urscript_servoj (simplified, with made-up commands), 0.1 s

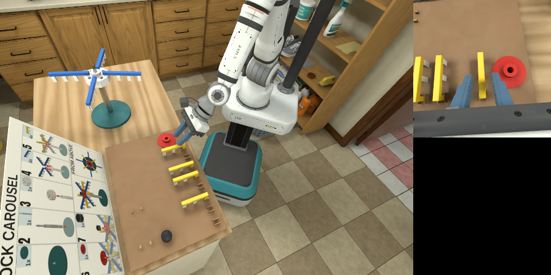R joints 22 11 140 -112 17 -45, 451 -229 967, 41 -47 -78, -75 -66 0, 30. Torso joints 494. Base. Camera 892 -51 1605, -60 -10 -80, -28 96 9
servoj([0.3922, 0.1973, 2.4470, -1.9621, 0.3039, -0.7929])
rq_move(185)
set_torso([0.494])
set_base([0.000, 0.000, 0.0000])

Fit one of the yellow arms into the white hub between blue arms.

servoj([0.3860, 0.2015, 2.4487, -1.9731, 0.3079, -0.7748])
